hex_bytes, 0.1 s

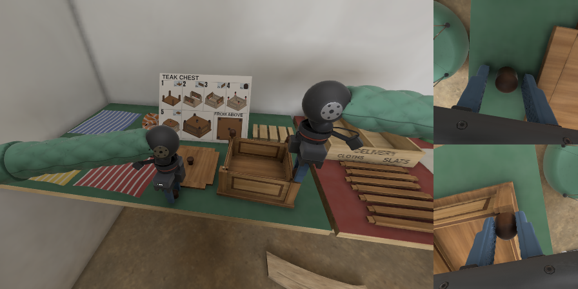R 225 365 356, 0 100 0, -22 0 -98, 25. L -141 487 384, 0 100 0, 22 0 98, 42. Camera 503, 0 60 80, 100 0 0

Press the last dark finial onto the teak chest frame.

800800800800800800FEF8047FF8018008008009F3
